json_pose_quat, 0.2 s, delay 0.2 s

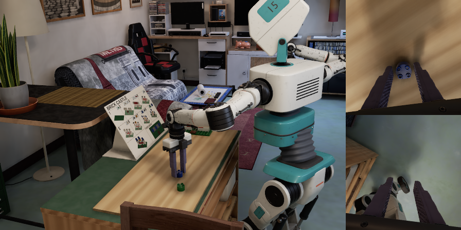R 280 -370 194, 0 0 -100, -63 -78 0, 44. L 225 490 32, -1 0 -100, 9 -100 0, 44. Base. Camera -897 1406 803, 74 -59 -33, -64 -77 -4
{"right": {"position": [0.280, -0.370, 0.194], "rotation": [0.001, 0.943, -0.334, 0.000], "gripper": 0.044}, "left": {"position": [0.225, 0.490, 0.032], "rotation": [0.001, -0.999, -0.043, 0.003], "gripper": 0.044}, "base": [0.000, 0.000, 0.000]}

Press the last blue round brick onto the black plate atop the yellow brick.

{"left": {"rotation": [0.001, -0.999, -0.043, 0.002], "gripper": 0.004}}
